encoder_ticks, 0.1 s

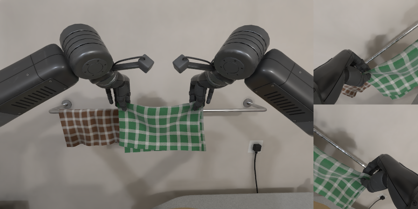R joints 109 32 -60 97 59 -96 52, 518 -123 1421, 37 3 -93, 92 6 38, 0, tips 16 39 123, 21 54 125, 4 53 125, -13 52 121, -28 52 109. L joints 117 31 -70 95 64 -93 58, 516 102 1421, 37 -1 -93, -93 3 -37, 0, tips 15 -39 124, 22 -53 126, 4 -54 125, -12 -55 121, -28 -51 109. Torso joints 389. Base. Head 0 14. Camera 86 0 1536, 97 0 -25, 0 -100 0
3288,2407,1369,3147,2722,951,2635,0,16,39,123,21,54,125,4,53,125,-13,52,121,-28,52,109,3375,2396,1246,3135,2774,994,2709,0,15,-39,124,22,-53,126,4,-54,125,-12,-55,121,-28,-51,109,389,0,0,2048,2048,2211

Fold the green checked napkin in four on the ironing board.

3274,2430,1371,3220,2741,924,2682,0,16,42,122,21,52,124,4,52,124,-12,52,121,-28,52,109,3375,2423,1238,3206,2801,973,2756,0,16,-45,122,20,-46,124,4,-52,124,-12,-55,121,-28,-52,109,388,0,0,2048,2048,2212
